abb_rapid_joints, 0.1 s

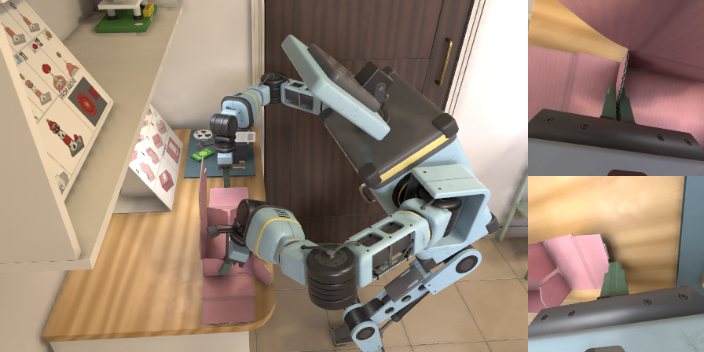R joints 121 60 -90 110 94 -77 59, 500 -263 43, 3 21 -98, -16 -96 -21, 0. L joints 127 30 -103 108 -116 71 -105, 564 99 26, 42 -4 -91, -15 -99 -2, 3. Torso joints 296. Base. Camera 631 909 915, -18 -79 -58, -98 22 0
T_ROB_R: MoveAbsJ [120.7,59.6,-90.2,110.1,93.8,-77.2,58.9], vmax, fine, tool0;
T_ROB_R: g_MoveTo 0.0;
T_ROB_L: MoveAbsJ [127.1,30.3,-103.5,108.0,-116.0,71.3,-104.9], vmax, fine, tool0;
T_ROB_L: g_MoveTo 2.9;
Set_torso [296.4];
Set_base [0.0,0.0,0.0];

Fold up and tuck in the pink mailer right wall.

T_ROB_R: MoveAbsJ [119.9,61.4,-88.3,109.9,99.9,-70.8,55.4], vmax, fine, tool0;
T_ROB_R: g_MoveTo 0.2;
T_ROB_L: MoveAbsJ [126.5,29.1,-104.4,106.9,-116.1,71.7,-105.4], vmax, fine, tool0;
T_ROB_L: g_MoveTo 3.4;
Set_torso [298.0];
Set_base [0.0,0.1,0.0];
